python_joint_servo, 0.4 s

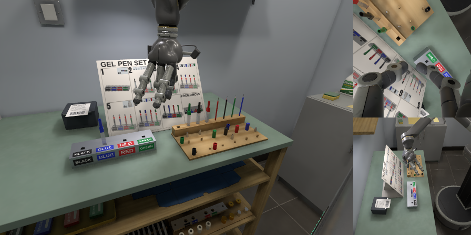R joints 51 57 56 91 -69 73 -122, 637 -131 181, -3 6 -100, -50 87 6, 16, tips 0 -20 176, 30 123 159, 0 18 178, -30 124 157. Torso joints 868. Camera 169 194 389, 69 -56 -46, -62 -79 3
arm.servo_j([0.884, 0.997, 0.977, 1.590, -1.199, 1.267, -2.124])
arm.gripper.move(0.016)
arm.move_thumb(0.000, -0.020, 0.176)
arm.move_index(0.030, 0.123, 0.159)
arm.move_middle(0.000, 0.018, 0.178)
arm.move_ring(-0.030, 0.124, 0.157)
torso.move(0.868)

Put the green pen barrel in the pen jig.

arm.servo_j([0.995, 1.015, 0.951, 1.555, -1.201, 1.276, -2.273])
arm.move_index(0.030, 0.126, 0.156)
arm.move_ring(-0.030, 0.125, 0.157)
